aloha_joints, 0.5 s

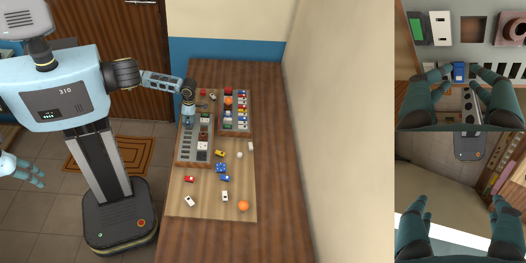R joints 127 44 -101 115 -60 92 159, 380 -131 427, 0 0 -100, 0 100 0, 112, tips 19 -66 131, 19 66 131, -19 66 131, -19 -66 131. L joints -56 -9 67 122 -134 88 -82, -17 483 76, -2 -1 -100, 92 -39 -1, 30, tips 18 25 131, 19 -21 130, -19 -26 131, -19 26 131. Torso joints 806. Base. Camera 925 226 1132, -62 20 -76, 30 95 0
[-0.985, -0.166, 1.161, 2.131, -2.331, 1.528, -1.425, 0.27, 0.018, 0.025, 0.131, 0.019, -0.021, 0.130, -0.019, -0.026, 0.131, -0.019, 0.026, 0.131, 2.208, 0.761, -1.767, 2.002, -1.052, 1.614, 2.778, 1.00, 0.019, -0.066, 0.131, 0.019, 0.066, 0.131, -0.019, 0.066, 0.131, -0.019, -0.066, 0.131, 0.806, 0.000, 0.000, 0.000]

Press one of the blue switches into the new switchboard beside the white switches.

[-1.003, -0.177, 1.190, 2.163, -2.300, 1.534, -1.428, 0.10, 0.018, 0.013, 0.131, 0.019, -0.013, 0.131, -0.019, -0.013, 0.131, -0.019, 0.014, 0.131, 2.208, 0.760, -1.767, 2.002, -1.052, 1.614, 2.778, 1.00, 0.019, -0.066, 0.131, 0.019, 0.066, 0.131, -0.019, 0.066, 0.131, -0.019, -0.066, 0.131, 0.806, 0.000, 0.000, 0.000]
